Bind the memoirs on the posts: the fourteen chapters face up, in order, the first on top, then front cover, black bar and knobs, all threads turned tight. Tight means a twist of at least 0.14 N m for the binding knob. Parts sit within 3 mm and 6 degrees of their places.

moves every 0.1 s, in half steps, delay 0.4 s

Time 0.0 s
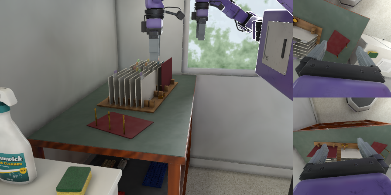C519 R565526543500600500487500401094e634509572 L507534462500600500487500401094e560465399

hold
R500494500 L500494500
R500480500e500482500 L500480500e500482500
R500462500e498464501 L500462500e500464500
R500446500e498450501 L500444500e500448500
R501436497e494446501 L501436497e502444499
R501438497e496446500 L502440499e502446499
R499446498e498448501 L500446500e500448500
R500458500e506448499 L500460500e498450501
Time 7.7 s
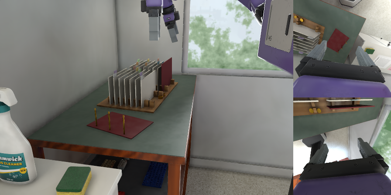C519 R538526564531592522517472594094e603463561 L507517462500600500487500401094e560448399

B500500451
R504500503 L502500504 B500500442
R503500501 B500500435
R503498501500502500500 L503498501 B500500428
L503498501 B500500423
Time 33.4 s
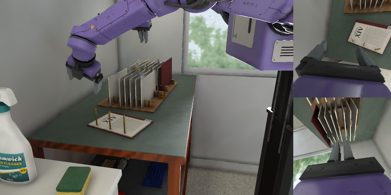C519 R497533586512589545405497532015e570469586 L443556455479576562586544475094e527482393

R503580496500502496500
R503580496
R502578499499502498500
R504576503
R504572507
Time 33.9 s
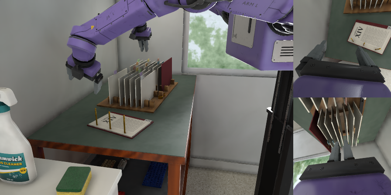C519 R498547586514589544406499533015e567473587 L443556455479576562586544475094e527482393

R504568509
R503560510
R499540507
R496522504
hold
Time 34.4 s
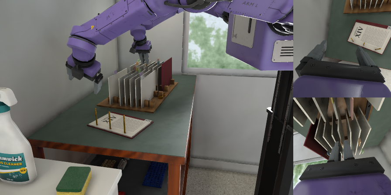C519 R498564586516588544406500534015e562480586 L443556455479576562586544475094e527482393

hold
hold
R500500500500500500485
hold
hold
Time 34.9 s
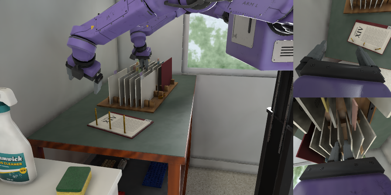C519 R498571588516589544406500535015e560483586 L443556455479576562586544475094e527482393

hold
R498500501501500502510
hold
hold
hold
R502500499
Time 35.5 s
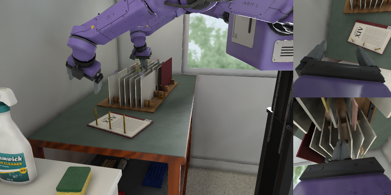C519 R498571588517589543406500535005e560483586 L443555455479576562586544475094e527482393

R502506499
R500516500
R500526500
R500530500
R499524498
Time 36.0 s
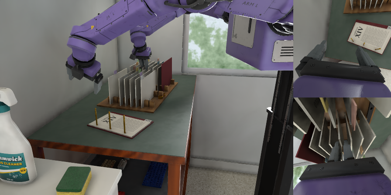C519 R498571588516588544406500535015e560483586 L443556455479576562586544475094e527482393

R500514500
R500506500
hold
hold
hold
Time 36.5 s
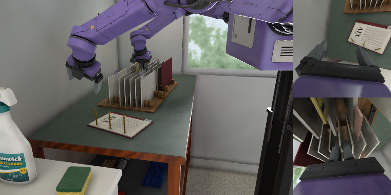C519 R498576588516588544406500535015e559485585 L443556455479576562586544475094e527482393

R500500500500500500485
hold
hold
hold
R499496498
R501480497
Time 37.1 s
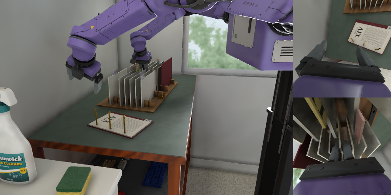C519 R498577588516588544406500535008e558485585 L443556455479576562586544475094e527482393

R500454496
R500414496
R498380492e528456506
R498358492e531450505
R497352490
R496352488
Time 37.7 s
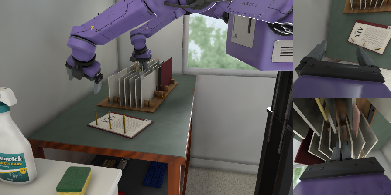C519 R498572587516589544406500535008e559484585 L443556455480576562586544475094e527482393

R495360480501496502500
R489386461505490511500
R483420435506480521500
R474460403510472533500
R467490380510464542500
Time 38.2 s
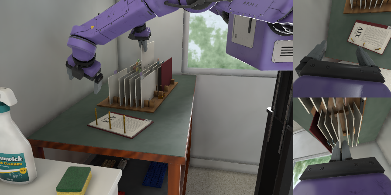C519 R497542585515589544406499534008e566473586 L443556455479576562586544475094e527482393

R463508364512458547500
R463514358512456552500e475506490
R465516354511456553500
R467518353508456552500
R472526355503454550500
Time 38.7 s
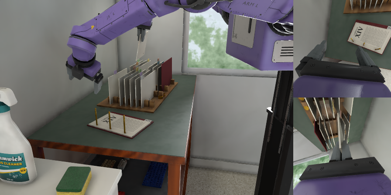C519 R492529567488586549404477516008e569467585 L443555455479576562586544475094e527482393

R476534358497454548500
R484546360491452545500
R491554366486452543500e446538473
R500566370477450538500
R508574373471450537500
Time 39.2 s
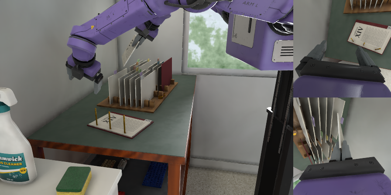C519 R485533536441569543420442483008e560467580 L443556455479576562586544475094e527482393

R514582377468448534500
R520586378467448532500
R521588380466446530500
R522586384466448530500e462610472
R522578393467450528500
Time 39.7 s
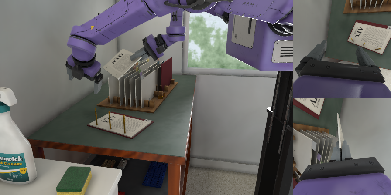C519 R484546507413549508451418470008e549474574 L443556455479576562586544475094e527482393

R523568408472456525500
R520550432480468519500
R515536454486478512500
R508520476
hold
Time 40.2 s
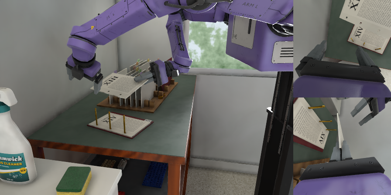C519 R488564482410525464482404479008e539495567 L443556455479576562586544475094e527482393

hold
R500500500501500502500
hold
hold
hold
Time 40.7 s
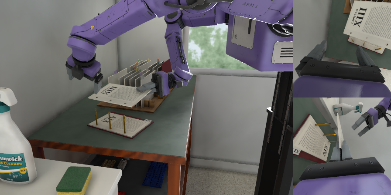C519 R490570474414516451490402486008e537505563 L443556455479576562586544475094e527482393

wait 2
R497514495499500503500
R492530488
R490544485497498504500
R490546485
R496544491
R500540496
R500544500502500499500
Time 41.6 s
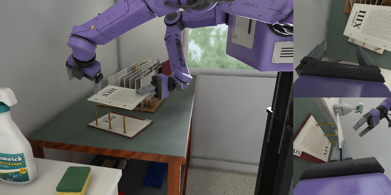C519 R489573473414514451492401486008e536507561 L443555455479576562586544475094e527482393

R500552500505500497500
R499562498507500496500
R499566498509500496500
R501558497506500495500
R500542500506500495500
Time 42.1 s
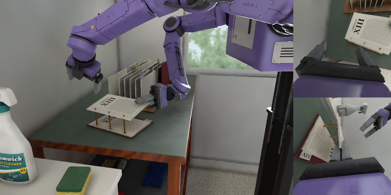C519 R488583471415514450492401486008e535513556 L443555455479576562586544475094e527482393

R500524500
hold
hold
hold
R502498499501500502510
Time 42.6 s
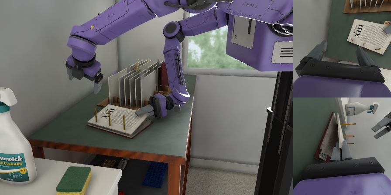C519 R488595471415520451489403481008e534519551 L443556455479576562586544475094e527482393

R502498499501500502507
hold
R500500500
R501500502
R513496509
R529492519e512500523
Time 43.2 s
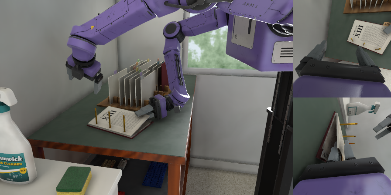C519 R488596471415520451489403480015e534520551 L443556455479576562586544475094e527482393

R546482530501504497500
R555470542503508492500
R544450547506518486500
R525430550511526477500
R503414550516536470500
R490406552519542462500
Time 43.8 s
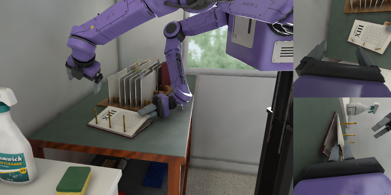C519 R492595474415520451488403480015e536519554 L443556455479576562586544475094e527482393

R486408552519546457500
R486414552518546455500e510412520 Le500500500
R487424554517546454500
R486432556516544452500
R486442556514544448500
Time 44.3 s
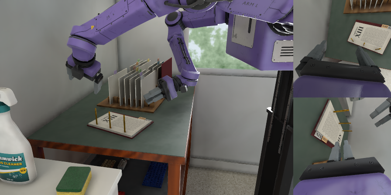C519 R497580485412539472467409477015e538505564 L443556455479576562586544475094e527482393

R486448556513544449500
R489452555512544447500
R489454555512542447500
R489460555512542447500
R490468556512542447500
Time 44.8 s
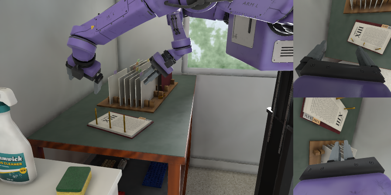C519 R494564497428569506431430484015e540488568 L443556455479576562586544475094e527482393

R490486556513542449500
R490500556513542449500
R491514554513540451500
R492522551513536454500
R493522539510526466500
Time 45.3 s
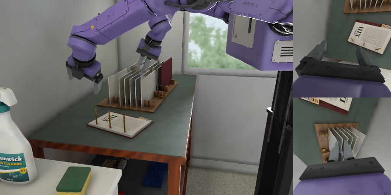C519 R491555509466589531407463505015e541479566 L443556455479576562586544475094e527482393

R494516528506518477500
R498508514504510489500
hold
hold
hold
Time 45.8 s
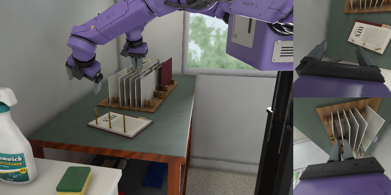C519 R489557521510590543405496530015e536480557 L443556455479576562586544475094e527482393

hold
R499520503
R501542506
R502572508e490550503
R503588510e488558499
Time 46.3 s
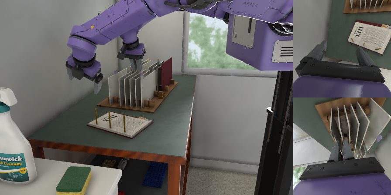C519 R489558522516588544406500535015e535481555 L443555455479576562586544475094e527482393

R502582508
R504560507
R502530504
R503512501500500500485
hold
